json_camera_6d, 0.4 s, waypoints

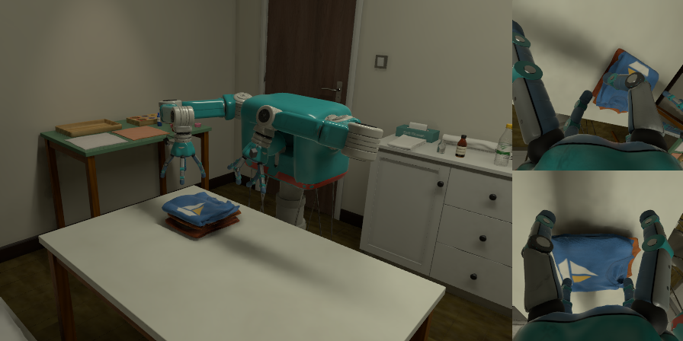R -262 15 1473, -4 95 32, 99 1 12, 126, tips 0 -72 123, 72 0 123, 0 72 123, -72 0 123. L -37 36 1269, -38 91 17, -74 -19 -65, 25, tips 0 19 123, 96 0 109, 0 -20 123, -96 0 109. Base. Camera 655, 3 -94 -33
{"right": {"position": [-0.262, 0.015, 1.473], "rotation": [-0.112, -0.323, 0.940, 0.993, 0.006, 0.121], "gripper": 0.126, "thumb": [0.000, -0.072, 0.123], "index": [0.072, 0.000, 0.123], "middle": [0.000, 0.072, 0.123], "ring": [-0.072, 0.000, 0.123]}, "left": {"position": [-0.037, 0.036, 1.269], "rotation": [0.557, 0.371, -0.743, -0.738, -0.190, -0.648], "gripper": 0.025, "thumb": [0.000, 0.019, 0.123], "index": [0.096, 0.000, 0.109], "middle": [0.000, -0.020, 0.123], "ring": [-0.096, 0.000, 0.109]}, "base": [0.000, 0.000, 0.000]}

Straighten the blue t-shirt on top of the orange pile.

{"right": {"position": [-0.269, 0.009, 1.480], "rotation": [-0.104, -0.324, 0.940, 0.994, 0.008, 0.112], "gripper": 0.126, "thumb": [0.000, -0.073, 0.124], "index": [0.073, 0.000, 0.124], "middle": [0.000, 0.072, 0.123], "ring": [-0.073, 0.000, 0.123]}, "left": {"position": [-0.037, 0.036, 1.269], "rotation": [0.557, 0.371, -0.743, -0.738, -0.191, -0.648], "gripper": 0.025, "thumb": [0.000, 0.019, 0.123], "index": [0.096, 0.000, 0.109], "middle": [0.000, -0.020, 0.124], "ring": [-0.096, 0.000, 0.109]}, "base": [0.000, 0.000, 0.000]}
